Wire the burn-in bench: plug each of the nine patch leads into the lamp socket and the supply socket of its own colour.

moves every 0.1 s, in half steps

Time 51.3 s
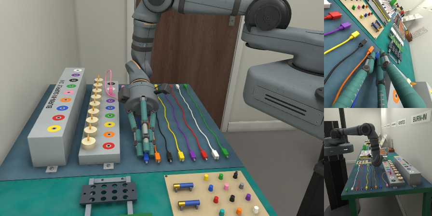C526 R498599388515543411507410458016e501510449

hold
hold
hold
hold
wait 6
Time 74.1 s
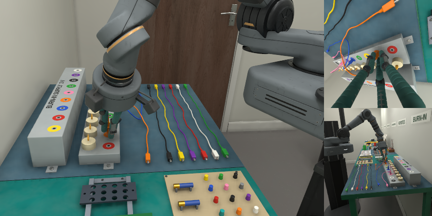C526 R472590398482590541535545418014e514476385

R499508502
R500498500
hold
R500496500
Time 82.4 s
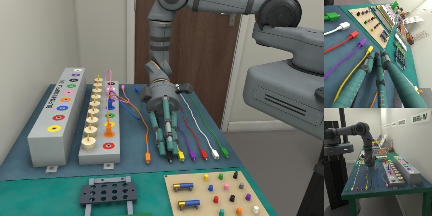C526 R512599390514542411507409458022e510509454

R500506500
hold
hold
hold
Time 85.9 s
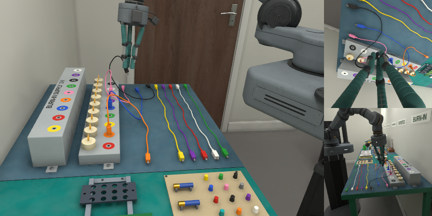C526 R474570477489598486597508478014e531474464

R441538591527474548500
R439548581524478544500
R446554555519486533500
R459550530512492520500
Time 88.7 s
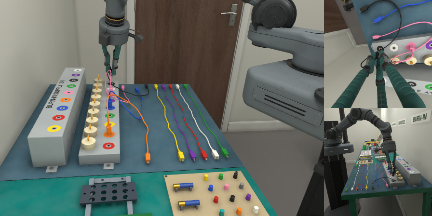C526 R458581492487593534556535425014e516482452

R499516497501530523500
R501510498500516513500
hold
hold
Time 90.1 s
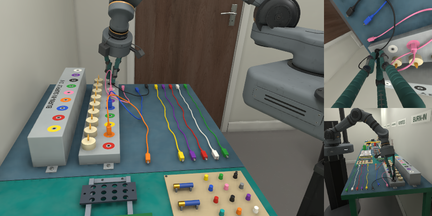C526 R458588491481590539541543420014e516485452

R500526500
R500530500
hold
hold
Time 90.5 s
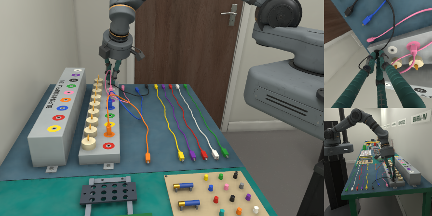C526 R458590491480589540541545420014e516486451

hold
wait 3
R502506501
R502488501
R502470501
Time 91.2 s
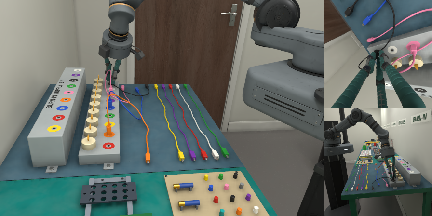C526 R458589491481590538542543420014e516485452

R502456501
R500456500
hold
hold
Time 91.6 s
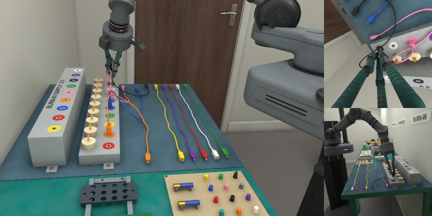C526 R458583491481590539541543420014e518481451

hold
hold
hold
hold
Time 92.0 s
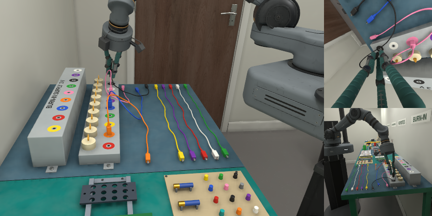C526 R458583491481590539541543420014e518481451

hold
hold
hold
hold
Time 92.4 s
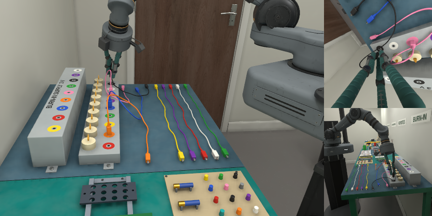C526 R458583491481590539541543420014e518481451

hold
hold
R498484499497522501500
R496472498496544500500
R493480496496554498500
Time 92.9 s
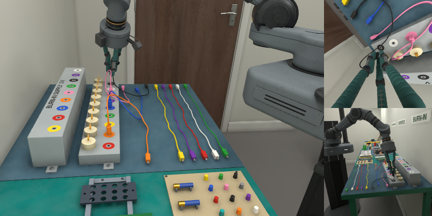C526 R457580491487591539528541413014e516482450

R492500498501556498500
R493516501503550499500
R496524500504538500500
R498518499504522502500
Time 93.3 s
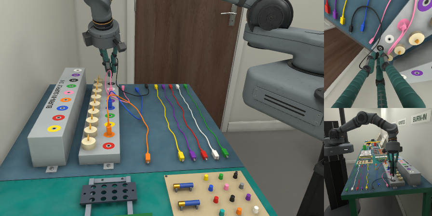C526 R456582491503591542496542409014e506491447

R500506500
R502498501500500500500
hold
R498500499
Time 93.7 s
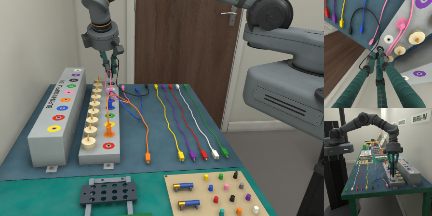C526 R456583491504591542493542410014e506492446

hold
hold
hold
R499512502
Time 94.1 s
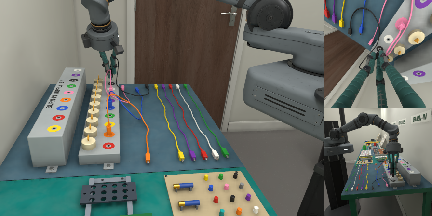C526 R456583491504591542493542410014e506492446

R496524503503500499500
R497526501
R498522499
R500520500
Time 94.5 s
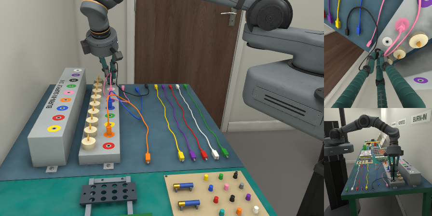C526 R456588491504590543493544410014e504496446

R500522500
R500526500
R500530500
R500530500
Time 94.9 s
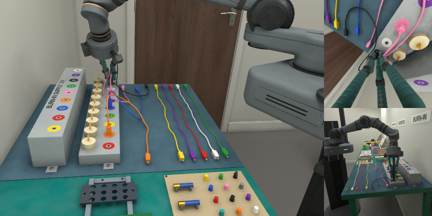C526 R456590491504589545493545411014e504497446

hold
hold
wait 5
R500510500
R500500500
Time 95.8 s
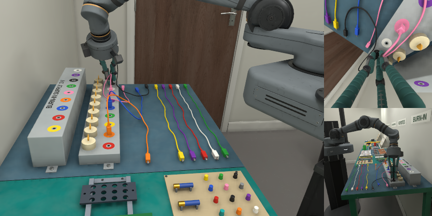C526 R456590491504590544493544411014e504497446

R500498500
hold
hold
hold
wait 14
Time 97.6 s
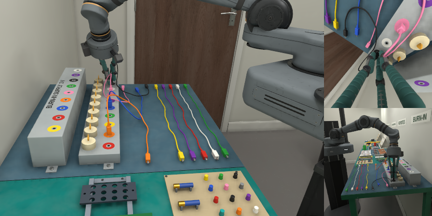C526 R456590491504590543493543410014e504497446

R500498500500500500510
R500498500500500500507
hold
hold
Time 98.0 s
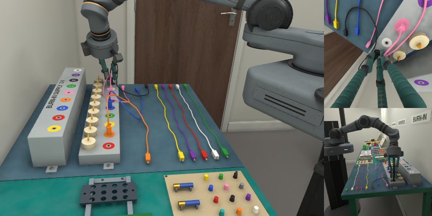C526 R456590491504590543493543410021e504497446

R500494496
R499462481
R496428464499496497500
R498416456503478486500
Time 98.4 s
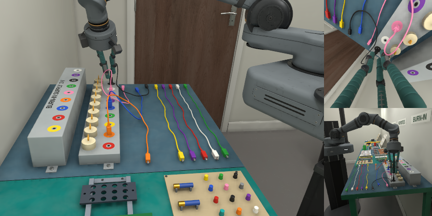C526 R455579486504590543496543410021e505491444

R505426460508460472500
R519444472511450463500
R536460483512444456500
R547474493513442455500
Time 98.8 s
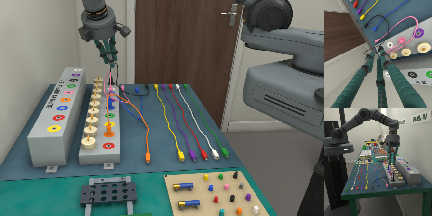C526 R459569481509586551536545418021e506483436

R553486498510442455500
R554494504509442453500
R554498506507442452500
R551500506507444452500
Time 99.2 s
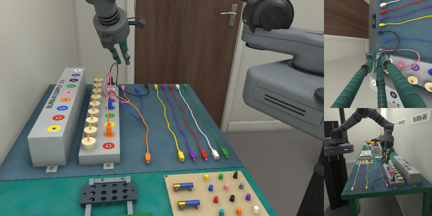C526 R471567481512577562584526452021e511477432

R548500507507446452500
R548500507507446452500
R548502507508446450500
R547504509506446449500
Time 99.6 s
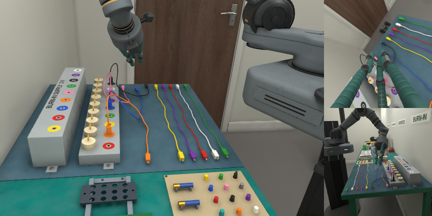C526 R482567483511569572599493492021e514473430

R545506510506448449500
R546510511508448450500
R545514510509448448500
R544518512509450448500
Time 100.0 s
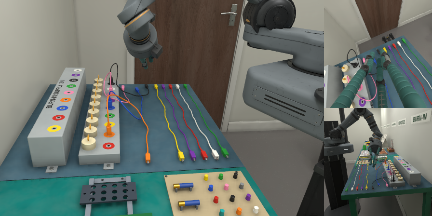C526 R491569485506561579586456528021e516472428

R541522513511450449500
R538528513514450448500
R535534514514452448500
R528544515516452448500
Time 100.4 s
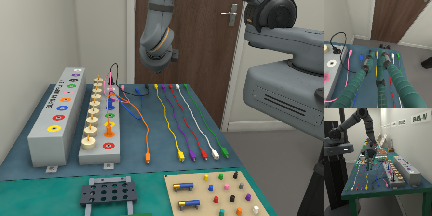C526 R499576488497553585548426548021e513478426

R525550518518452449500
R518556517517456450500
R510558515516462457500
R505554512515470467500
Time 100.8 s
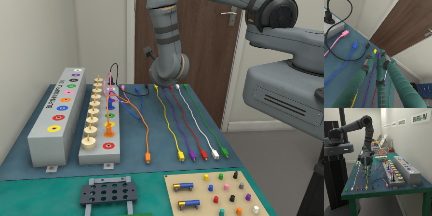C526 R503588491486544589504411545021e506495424

R502546510510480476500
R500528504504490488500
hold
R500500500
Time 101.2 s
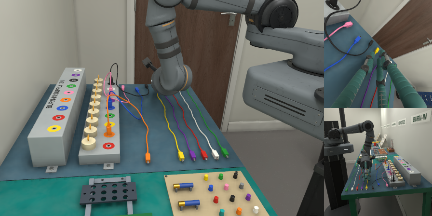C526 R503593492483542589494409542021e504504424

R500498500500500500500
hold
R499500506
R495504531
R493508553501498498500
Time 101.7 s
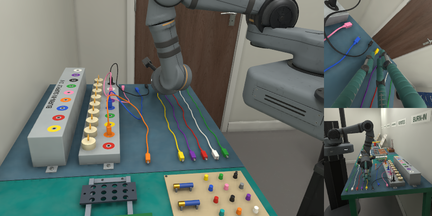C526 R502593494483542589494409542021e505504427

R493514555
R493518544
R493522526
R498522512
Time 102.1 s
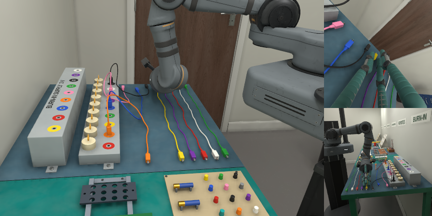C526 R501597504483542589493409541021e506507438

R500514504
hold
hold
R500500500500500500478
R502502501
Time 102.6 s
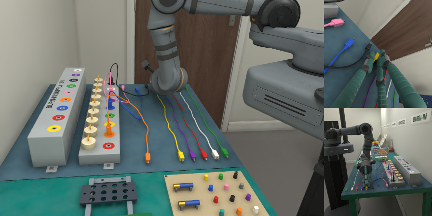C526 R501599505483542589493409541021e506509438

R503504499
hold
hold
hold
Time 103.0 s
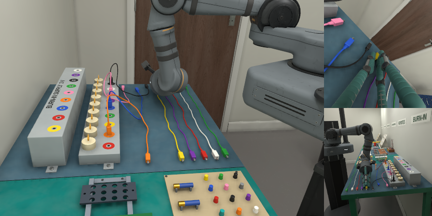C526 R501599505483542589493409541014e506510438

hold
hold
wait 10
R502464483492510511500
R502426462486522527500
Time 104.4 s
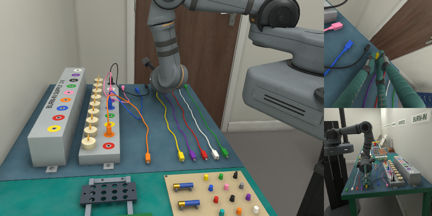C526 R501594502484544588500411545014e506506437

R499408445481536540500
R496414435481546549500
R492430430479550552500
R489444426481552553500
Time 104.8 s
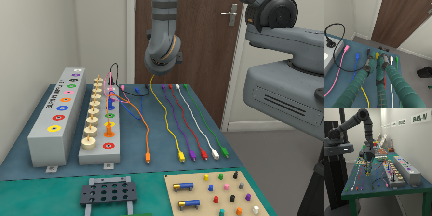C526 R500577489495553585545426549014e511482428

R488454424483552554500
R485464422485552553500
R482474423487554554500
R480482422488556553500
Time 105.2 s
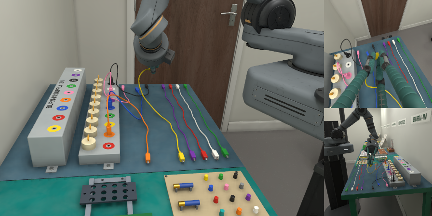C526 R496570472504561579585457530014e516471419

R479486424488556553500
R479490424488554553500
R480494426491554552500
R478498425491556552500
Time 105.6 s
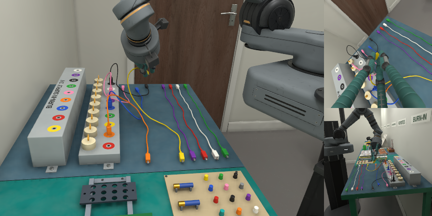C526 R492568456509570571600495493014e518468413

R476502426492556550500e505504482
R476502426490556549500
R477504427490558549500
R474506425490558549500
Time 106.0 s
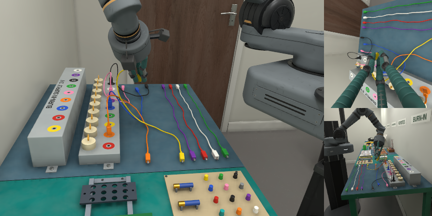C526 R487569440510578562583528451014e518469409

R469508425491558547500
R469510425489558546500
R466516423488558544500
R461524423488558544500
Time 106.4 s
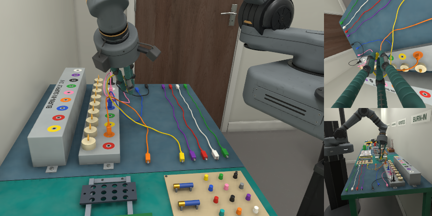C526 R480572424508585552542545421014e517471403

R457534427487558543500
R453542435487552538500
R456548454490538528500
R462548473493522517500
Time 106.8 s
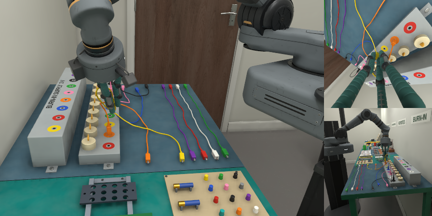C526 R471581412503590544502544410014e512478399

R476532490495508509500
R492510498498502504500
hold
hold
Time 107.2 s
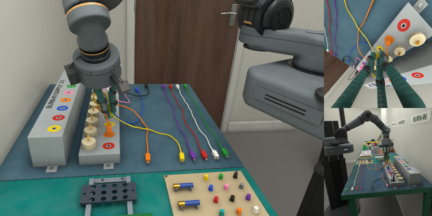C526 R469583411502590543498543410014e510481398

hold
hold
hold
R500514500
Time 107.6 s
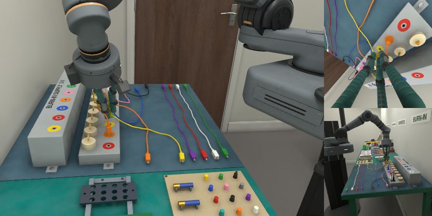C526 R469583411502590543499543410014e510481398

R500526500
R500528500
R498522499
R500520500
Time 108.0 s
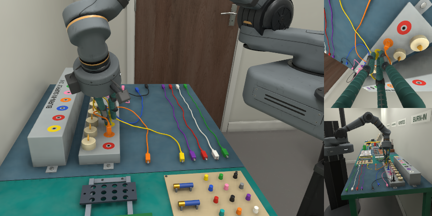C526 R469589411502590543499543410014e509484397

R500520500
R500524500
R500528500
R500524500498500499500
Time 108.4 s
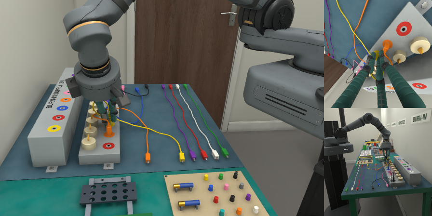C526 R469591411502590544498544410014e508486396

hold
hold
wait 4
R499508502
R499500502
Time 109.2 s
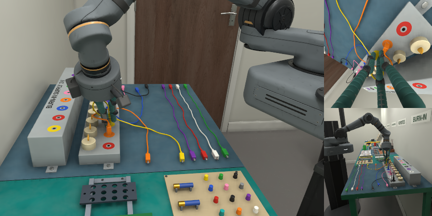C526 R469591411501590544498544410014e508486396

R500498500
hold
hold
hold
hold
